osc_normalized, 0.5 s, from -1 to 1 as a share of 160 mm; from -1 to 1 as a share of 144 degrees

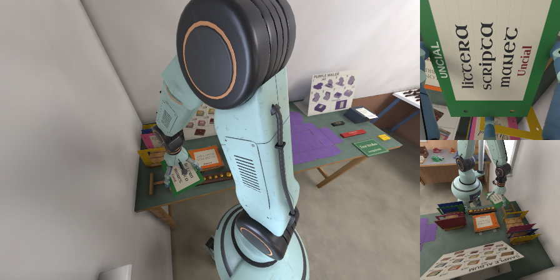R 353 38 150, 0 0 -100, 68 73 0, 142, tips 0 -89 142, 78 45 142, -76 43 143. Base. Head -43 50. Camera 26 157 731, 47 -45 -76, -69 -73 0

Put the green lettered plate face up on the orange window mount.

[-0.109, -0.705, -0.053, 0.002, -0.001, 0.334, -1.00, 0.000, 0.000, 0.000, 0.000, 0.000, 0.000, 0.000, 0.000, 0.000, 0.000, 0.000, 0.000, 0.000, 0.000]
